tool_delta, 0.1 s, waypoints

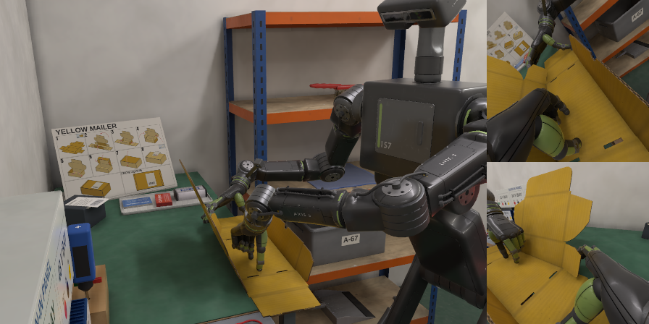R -41 529 1228, 20 71 -68, -84 -24 -49, 96, tips 15 -36 106, 20 131 106, 4 130 108, -12 131 104, -31 125 83. L 16 538 1004, 0 100 0, 33 -1 -94, 30, tips 15 -16 124, 15 -77 125, 6 -43 75, -10 -40 66, -21 -39 60. Base. Camera 556, -1 27 96, 100 3 0

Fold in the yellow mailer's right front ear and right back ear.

R517474504500498504500t500500500i500499502m500500500r500500500l500499501 L501501513497501499510t500501500i498481500m500500500r500500500l500500500 B500500500
